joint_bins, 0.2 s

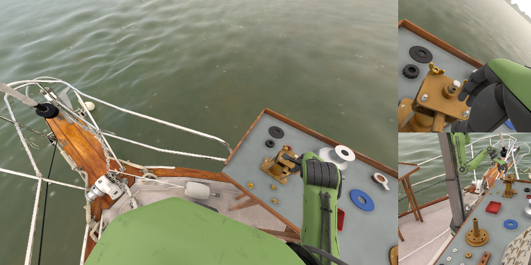R joints -2 26 131 -96 40, 435 -299 223, 6 -6 -100, 85 -52 8, 32, tips 15 24 125, 24 70 125, 6 70 125, -10 40 66. Torso joints 920. Base. Camera 116 24 772, 52 19 -83, 34 -94 0

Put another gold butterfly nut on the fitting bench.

157 114 106 125 108 84 128 128 128 128 128 128 128 128 128 128 128 128 128 128 128 128
